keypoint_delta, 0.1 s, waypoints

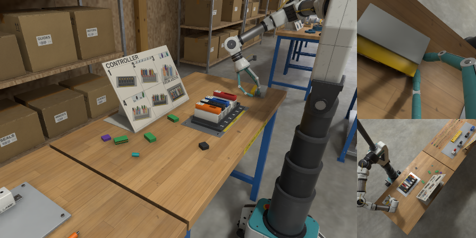R 426 515 1263, 49 82 -30, -47 -5 -88, 93, tips 0 -119 189, 17 10 199, -17 10 200. Base. Camera 1398, 1 48 88, 100 -2 0

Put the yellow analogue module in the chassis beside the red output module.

R500499499491499484508501517t500531513i500499500m501500500
